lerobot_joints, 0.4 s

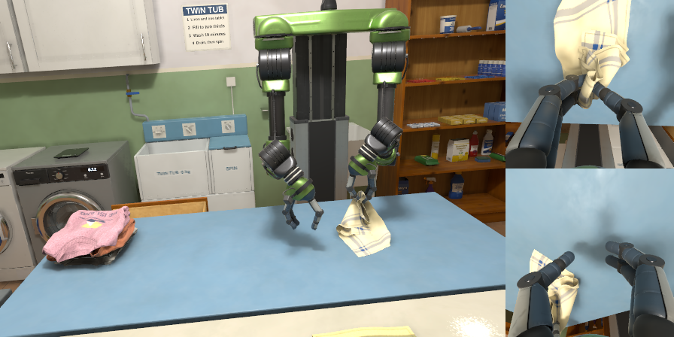R joints 10 2 116 41 -95 129, 489 -209 942, 1 10 -100, -59 -80 -8, 45, tips 0 -31 145, 12 31 146, -12 30 147. L joints -24 1 122 40 -105 128, 390 7 969, -5 0 -100, -6 -100 0, 0, tips 0 9 146, 12 -6 147, -12 -8 148. Torso joints 668. Base. Camera 1482 -430 1458, -95 7 -31, 9 99 -6
{"right_j1.pos": 10.4, "right_j2.pos": 1.7, "right_j3.pos": 115.7, "right_j4.pos": 40.7, "right_j5.pos": -94.8, "right_j6.pos": 129.0, "right_grip.pos": 36, "right_thumb_x.pos": 0.0, "right_thumb_y.pos": -31.5, "right_thumb_z.pos": 145.3, "right_index_x.pos": 11.5, "right_index_y.pos": 30.6, "right_index_z.pos": 146.4, "right_middle_x.pos": -11.5, "right_middle_y.pos": 30.4, "right_middle_z.pos": 146.5, "left_j1.pos": -23.8, "left_j2.pos": 1.2, "left_j3.pos": 122.1, "left_j4.pos": 39.7, "left_j5.pos": -105.1, "left_j6.pos": 128.2, "left_grip.pos": 0, "left_thumb_x.pos": 0.0, "left_thumb_y.pos": 9.0, "left_thumb_z.pos": 146.3, "left_index_x.pos": 11.5, "left_index_y.pos": -6.4, "left_index_z.pos": 146.9, "left_middle_x.pos": -11.5, "left_middle_y.pos": -7.9, "left_middle_z.pos": 147.8, "t1.pos": 667.6, "forward.pos": 0.0, "left.pos": 0.0, "turn_left.pos": 0.0}

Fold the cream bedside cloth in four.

{"right_j1.pos": 10.3, "right_j2.pos": 1.7, "right_j3.pos": 115.7, "right_j4.pos": 40.7, "right_j5.pos": -94.8, "right_j6.pos": 129.0, "right_grip.pos": 36, "right_thumb_x.pos": 0.0, "right_thumb_y.pos": -32.2, "right_thumb_z.pos": 145.1, "right_index_x.pos": 11.5, "right_index_y.pos": 31.6, "right_index_z.pos": 146.2, "right_middle_x.pos": -11.5, "right_middle_y.pos": 30.8, "right_middle_z.pos": 146.1, "left_j1.pos": -26.5, "left_j2.pos": -5.8, "left_j3.pos": 124.3, "left_j4.pos": 37.1, "left_j5.pos": -98.8, "left_j6.pos": 127.6, "left_grip.pos": 0, "left_thumb_x.pos": 0.0, "left_thumb_y.pos": -20.9, "left_thumb_z.pos": 127.7, "left_index_x.pos": 11.5, "left_index_y.pos": 15.9, "left_index_z.pos": 134.7, "left_middle_x.pos": -11.5, "left_middle_y.pos": 16.8, "left_middle_z.pos": 134.9, "t1.pos": 667.6, "forward.pos": 0.0, "left.pos": 0.1, "turn_left.pos": 0.0}
